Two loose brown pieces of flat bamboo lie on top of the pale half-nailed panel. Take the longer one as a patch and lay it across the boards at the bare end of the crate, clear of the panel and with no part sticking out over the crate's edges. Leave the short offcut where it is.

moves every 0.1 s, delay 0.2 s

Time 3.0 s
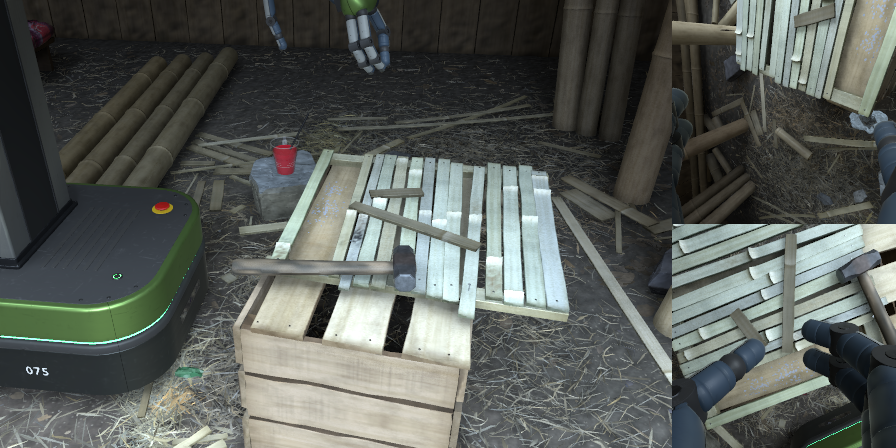C532 R521594537534592479452497412026t500478645i512521647m488521647e416513505 L485590587566574486426567510126t500575645i512426647m488426647e377525600

R507496506 L501498501
hold
hold
hold
hold
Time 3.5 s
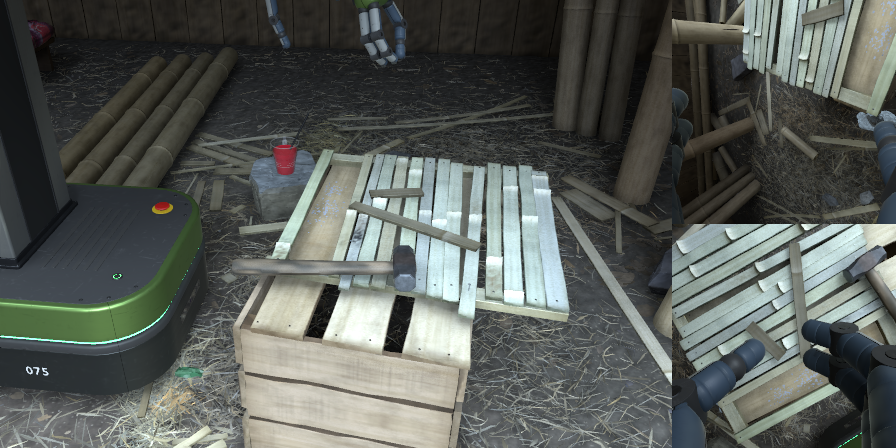C532 R526593541534591476443500418026t500478645i512521647m488521647e423508510 L487589588568572486428569510126t500575645i512426647m488426647e376525599

hold
L499499499
R499499499
hold
L499499499
L499499499
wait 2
L499499499
R499499499
Re497507499 Le499504500
Re495512498 Le499508500
Re494517497 Le498512500
R499498500e493519497 L499498500e498514500
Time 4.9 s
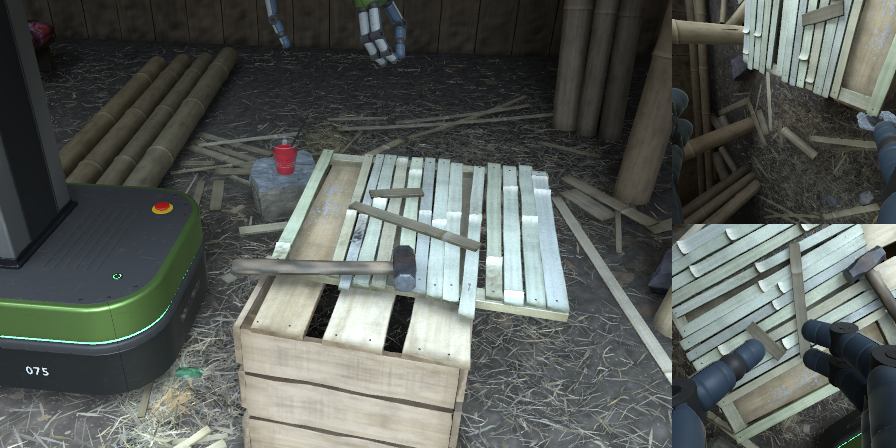C532 R526592541534591476443500418026t500478645i512521647m488521647e423509509 L486589588568572486428569510126t500575645i512426647m488426647e376525599

Re493522497 Le499517500
Re493525497 Le499520500
Re493528497 L500498499e499523500
R500499499e493530497 Le500525500
Re494531497 Le500527500
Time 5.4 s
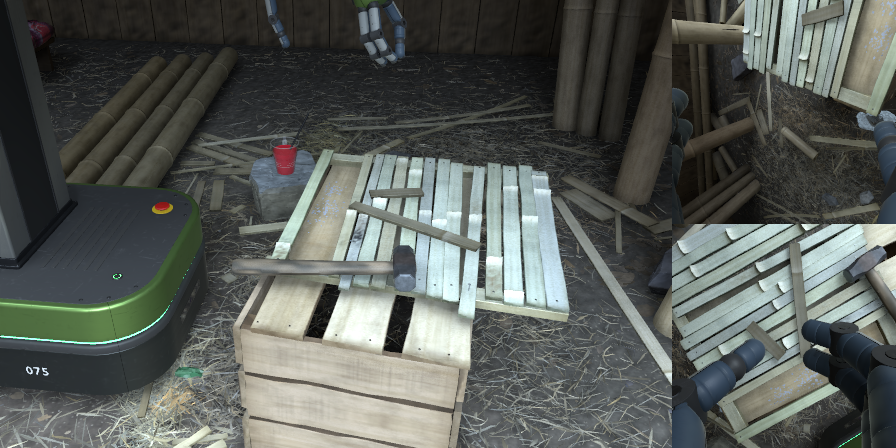C532 R526592541534591476443500418026t500478645i512521647m488521647e420517508 L486589588568572486428569510126t500575645i512426647m488426647e375531600

Re495532498 Le501528500
R499499499e495532498 Le502529500
Re496531498 Le502529500
Re497530499 Le503529500
Re498529499 Le504529500
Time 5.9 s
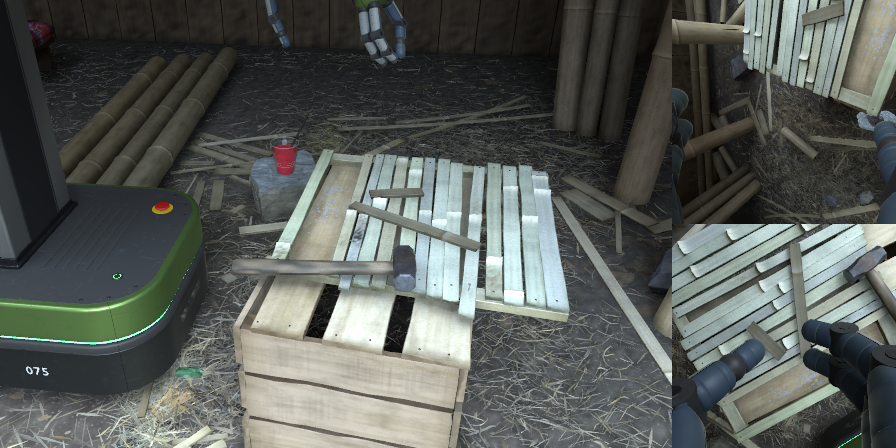C532 R526592541534591476443500418026t500478645i512521647m488521647e418529507 L486588588568572486428569510126t500575645i512426647m488426647e375542600

Re499529500 Le505529500
Re500528500 Le505528500
Re500525500 L499500499e505526500
Re501522500 Le505523500
Re501519501 Le505520500
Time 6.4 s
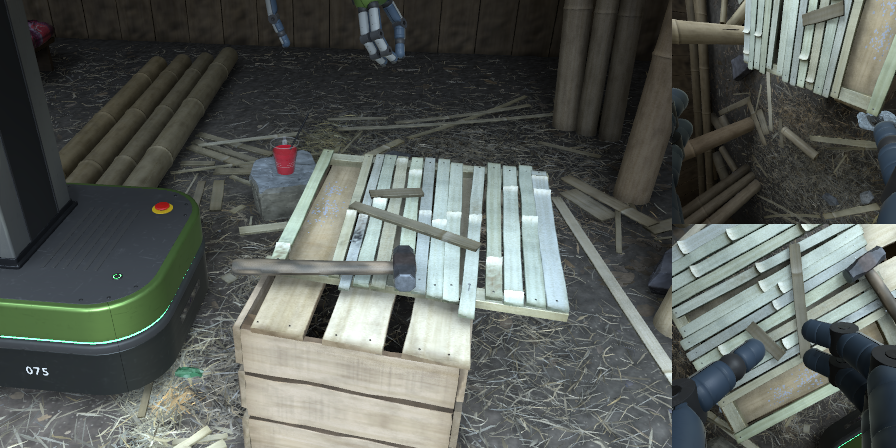C532 R526592541534591476443500418026t500478645i512521647m488521647e417541507 L486588588568572486428569510126t500575645i512426647m488426647e377553599

R500500500e501516501 Le505517500
Re501513500 L500500500
hold
R499500499
hold
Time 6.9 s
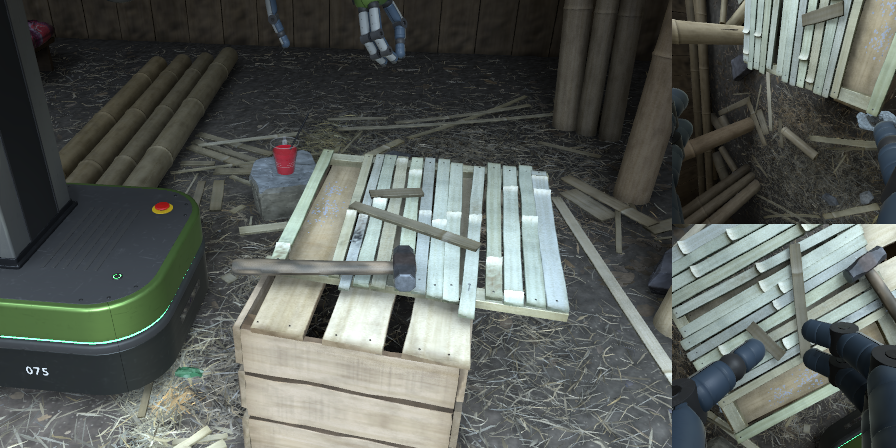C532 R526592541534591476443500418026t500478645i512521647m488521647e417549507 L486589588568572486428569510126t500575645i512426647m488426647e379562599

hold
L499501499
R499502499e500504500 L499503499e500504500
R499507500e500509500 L499507499e500509500
R499513500e500515500 L499512499e500515500
R499519500e500521500 L499518499e500520500
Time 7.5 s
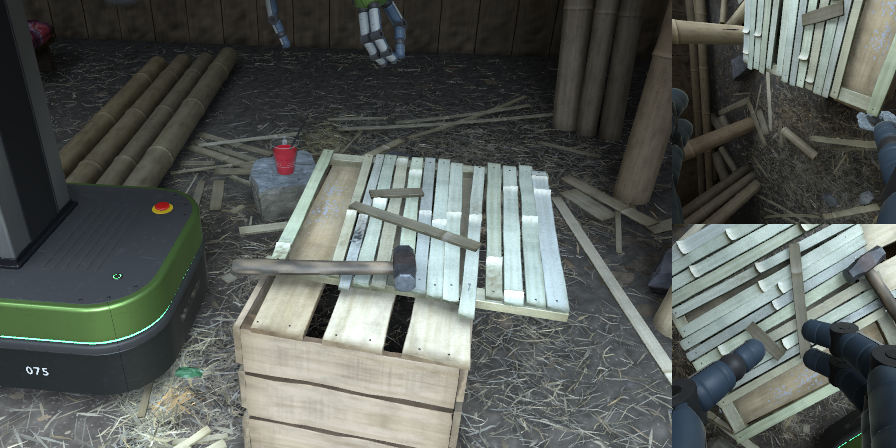C532 R526593541534591476443500418026t500478645i512521647m488521647e417550507 L486589588568572486428569510126t500575645i512426647m488426647e379563599

R500525499e500525500 L499525499e499524500
R500530499e499527500 L499531500e498527500
R500533499e499528500 L499533500e498528500
R499531500e499528500 L500531500e499528500
R499529500e499528500 L500529499e499528500
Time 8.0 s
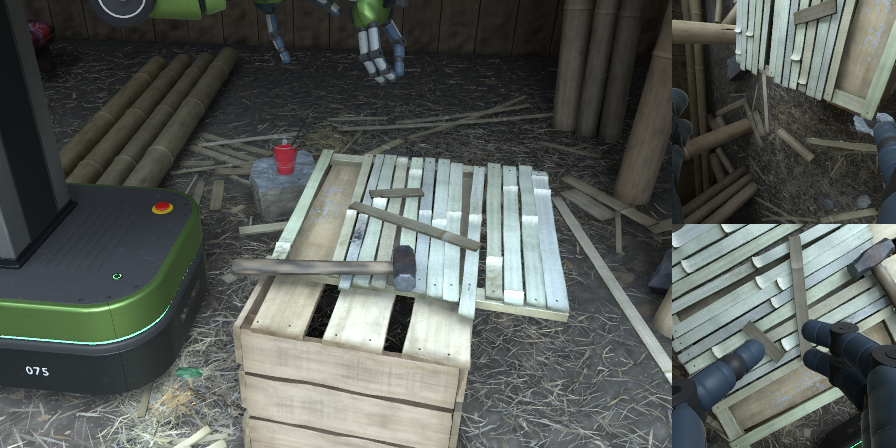C532 R526602541534591476443500418026t500478645i512521647m488521647e417558507 L486598588568572486428569510126t500575645i512426647m488426647e379571599

R499528500e499528500 L500527499e500528500
R499528499e500528500 L499528499e499528500
R499527499e500528500 L499526500e500528500
R499527499e500528500 L499527500e500528500
R500527499e500528500 L500527500e500528500
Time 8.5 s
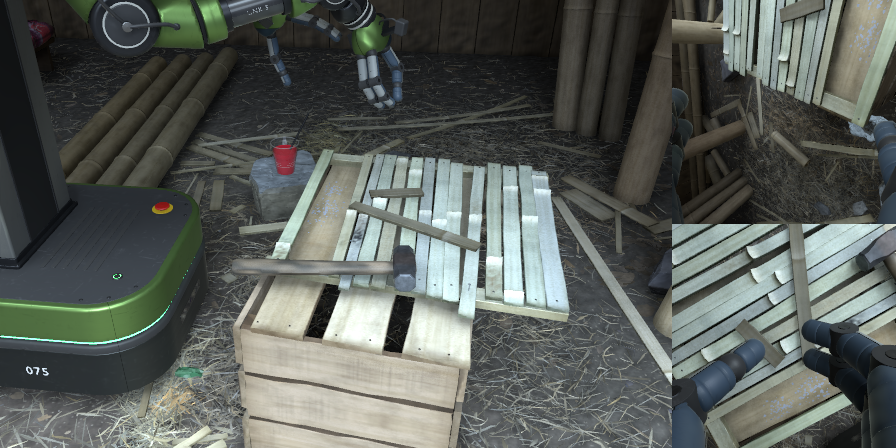C532 R526614541534591476443500418026t500478645i512521647m488521647e417569507 L486611588568572486428569510126t500575645i512426647m488426647e379582599

R500527500e500528500 L500527499e500528500
R500527500e500528500 L500527499e500528500
R499527500e500528500 L499528499e499528500
R499528500e499528500 L499528499e499528500
R499527499e499528500 L499527500e499528500
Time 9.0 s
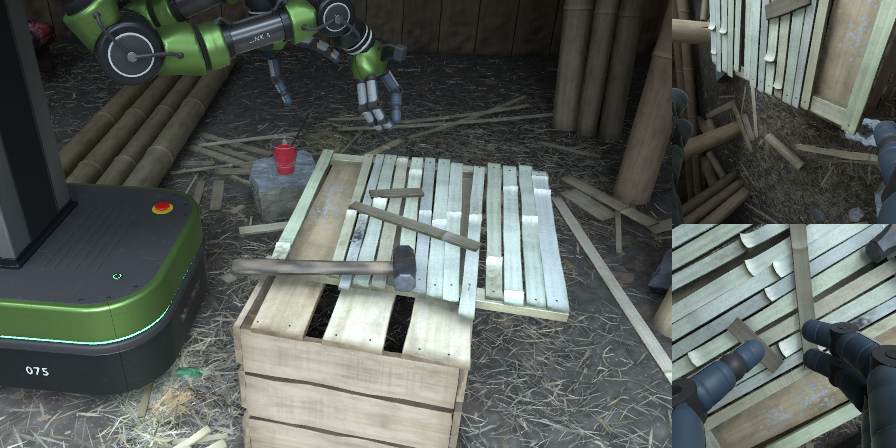C532 R526625541534591476443500418026t500478645i512521647m488521647e417581507 L486622588568572486428569510126t500575645i512426647m488426647e379593599

R499526499e500528500 L499526500e500528500
R500526499e500528500 L500526500e500528500
R500527500e500528500 L500527499e500528500
R500527500e500528500 L500527499e500528500
R499527500e500528500 L499527499e500528500
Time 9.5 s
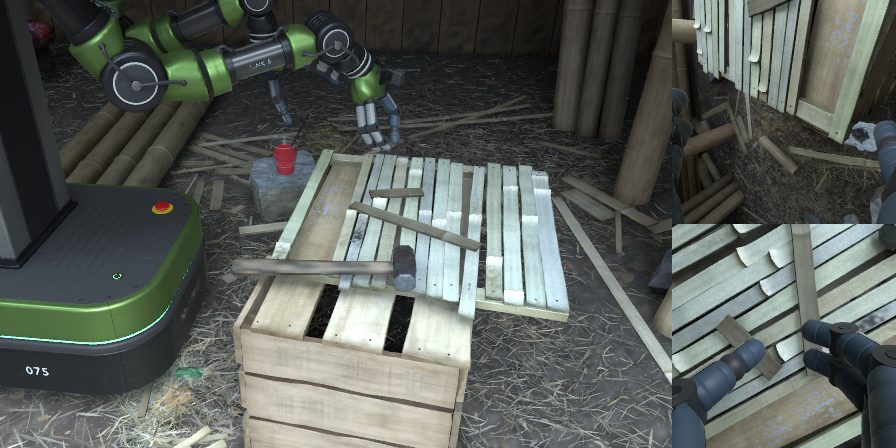C532 R526637541534591476443500418026t500478645i512521647m488521647e417592507 L486633588568572486428569510126t500575645i512426647m488426647e379605599

R499524500e500528500 L499524500e500528500
R499520499e500527500 L499520500e502527500
R500514499e500520500 L500513500e502520500
L500507499
R500502500
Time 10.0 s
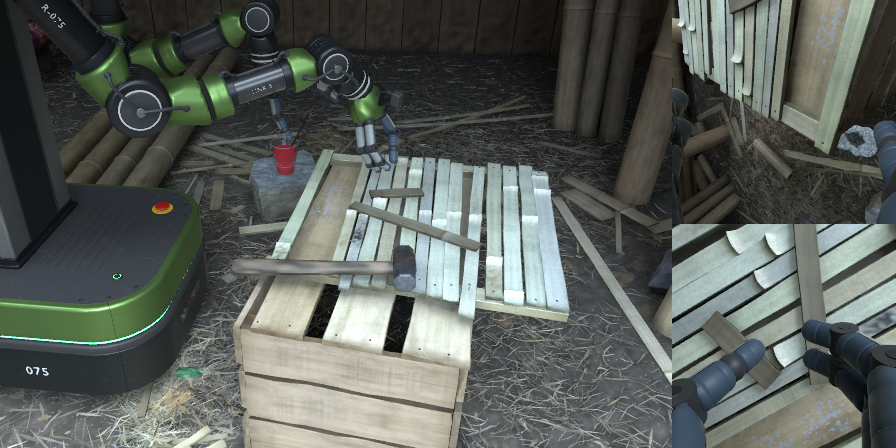C532 R526647541534591476443500418026t500478645i512521647m488521647e417603507 L486643588568572486428569510126t500575645i512426647m488426647e379616599

hold
hold
R500501499501500500500
R501504496503500503500 L499500500
R504509491505499507500
R507514486508499512500
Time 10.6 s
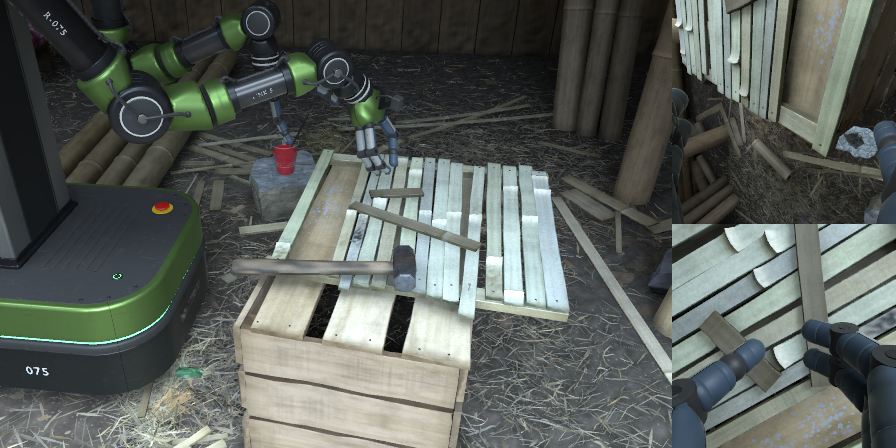C532 R526648541534591476443500418026t500478645i512521647m488521647e418606507 L486644588568572486428569510126t500575645i512426647m488426647e380619599

R510520482511498516500
R511522480513498518500
R511523480513498519500
R509522483512498517500
R507521487511499515500
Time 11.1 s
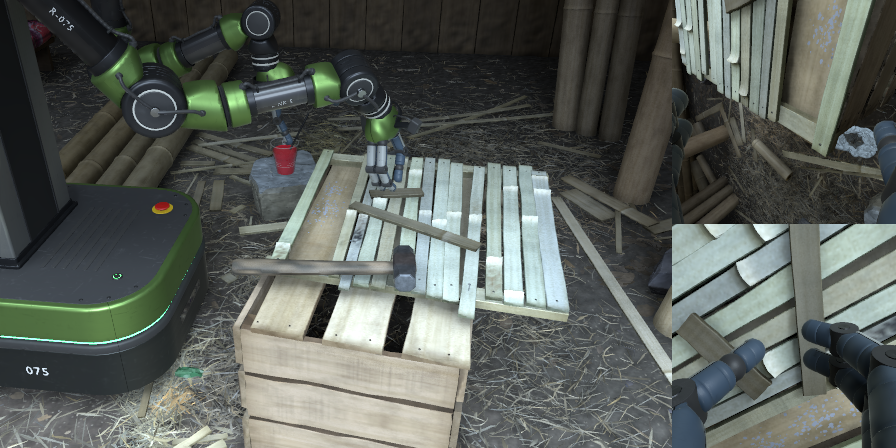C532 R529655535517598488445500417026t500478645i512521647m488521647e425602504 L486644588568572486428569510126t500575645i512426647m488426647e380619599

R504520491507499510500
R502518493504500505500
R501515496
R500513498
R500509499
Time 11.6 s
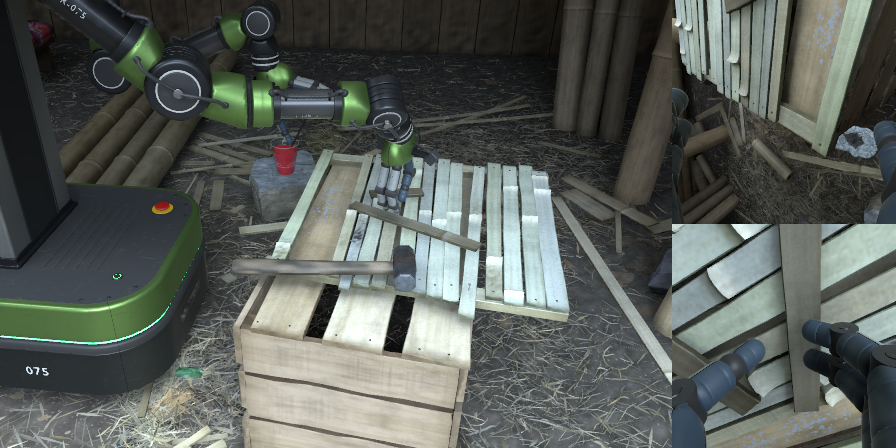C532 R531664531501600500446500416026t500478645i512521647m488521647e438593501 L486644588568572486428569510126t500575645i512426647m488426647e380619599

R500506500
R500503500
hold
hold
hold
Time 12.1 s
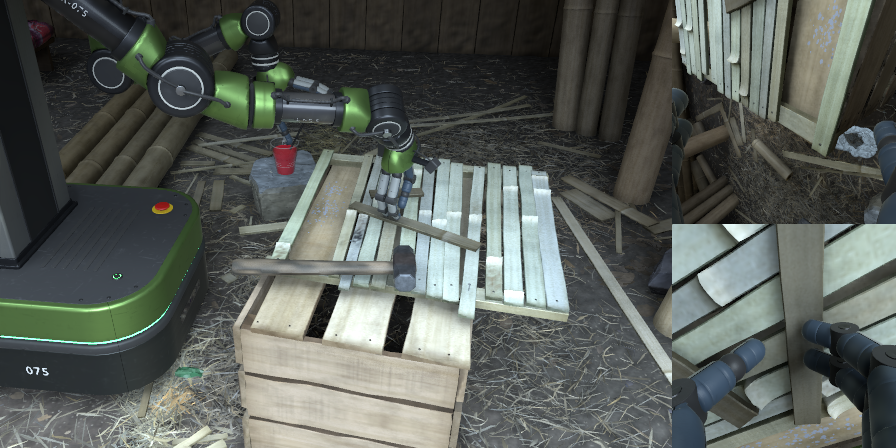C532 R531667531500600500445500416026t500478645i512521647m488521647e439591501 L486644588568572486428569510126t500575645i512426647m488426647e380619599

R498500498
R497498497
R495498493
R493499490
R494501491
R496504494
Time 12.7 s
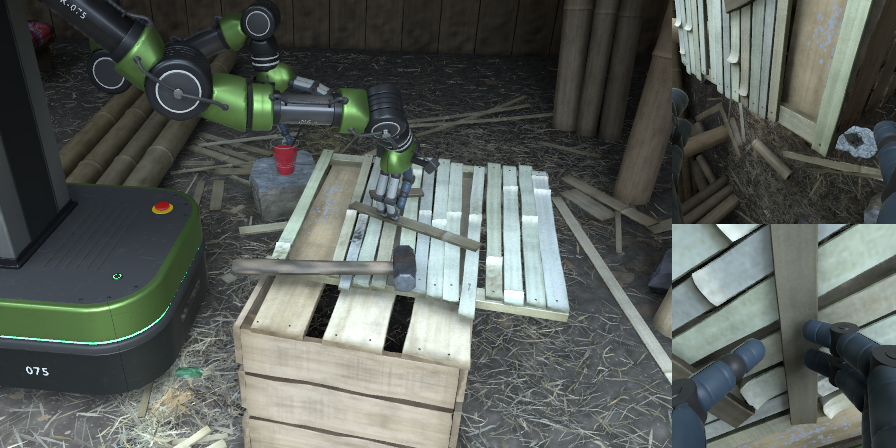C532 R531666530501600500445500416026t500478645i512521647m488521647e438592501 L486644588568572486428569510126t500575645i512426647m488426647e380619599

hold
hold
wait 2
Rt500505500i500495500m500495500
hold
Rt500505500i500495500m500495500
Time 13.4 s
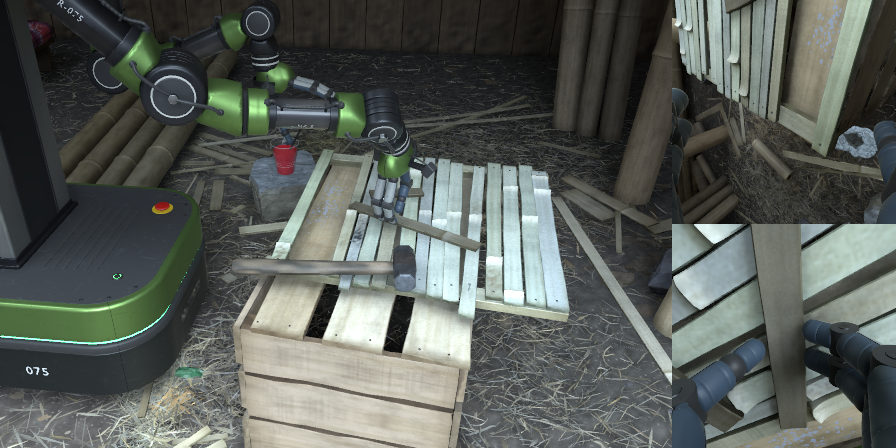C532 R530667528501600500445500416026t500478645i512521647m488521647e436594499 L486644588568572486428569510126t500575645i512426647m488426647e380619599

Rt500502500i500498500m500495500
Rt500505498i500496498m500496498
R499500500
Rt500505498i500495498m500496498
Rt500504499i500496499m500497499
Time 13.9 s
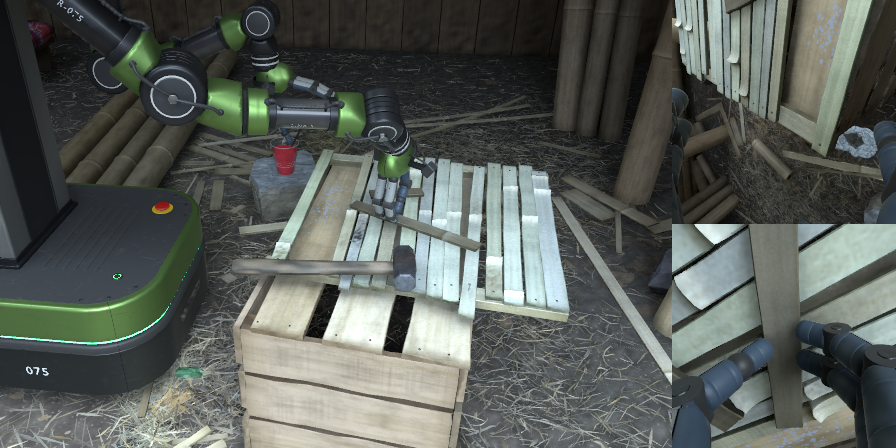C532 R530667528501600500445500416013t500485645i512515646m488515646e436594499 L486644588568572486428569510126t500575645i512426647m488426647e380619599

Rt500505498i500495499m500496499
Rt500506498m500495499
Rt500507498i500494499
Ri500494498m500494498
Rt500508497i500493498m500493498
R499497500t500509496i500492497
R499493500
R499485499t500511496i500491497m500491497
R500477499
R498468496t500512495i500490496m500490496
